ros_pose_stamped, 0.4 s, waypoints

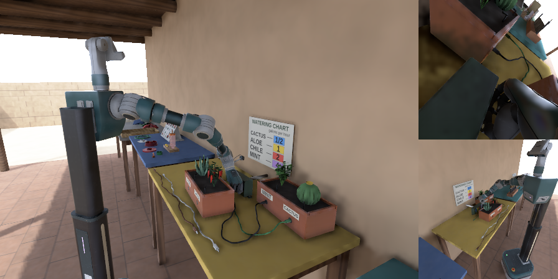R 412 -571 25, 10 4 -99, -68 -73 -10, 1, tips 17 34 106, 19 56 107, 7 45 63, -10 43 56, -22 41 51. Base. Camera -773 -872 626, 91 36 -23, 37 -93 -1
pose: {position: {x: 0.4115, y: -0.5709, z: 0.0246}, orientation: {x: -0.928, y: 0.368, z: -0.039, w: 0.037}}
gripper: {position: 0.0014}
thumb: {thumb_x: 0.0167, thumb_y: 0.0344, thumb_z: 0.1057}
index: {index_x: 0.0187, index_y: 0.0565, index_z: 0.1068}
middle: {middle_x: 0.0066, middle_y: 0.0452, middle_z: 0.0625}
ring: {ring_x: -0.0100, ring_y: 0.0427, ring_z: 0.0560}
little: {little_x: -0.0219, little_y: 0.0414, little_z: 0.0508}
base: {forward: 0.0000, left: 0.0000, turn_left: 0.000}

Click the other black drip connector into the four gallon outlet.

pose: {position: {x: 0.4114, y: -0.5717, z: 0.0295}, orientation: {x: -0.928, y: 0.368, z: -0.038, w: 0.037}}
gripper: {position: 0.0000}
thumb: {thumb_x: 0.0194, thumb_y: 0.0490, thumb_z: 0.0980}
index: {index_x: 0.0216, index_y: 0.0406, index_z: 0.0961}
middle: {middle_x: 0.0066, middle_y: 0.0444, middle_z: 0.0631}
ring: {ring_x: -0.0105, ring_y: 0.0422, ring_z: 0.0565}
little: {little_x: -0.0213, little_y: 0.0416, little_z: 0.0515}
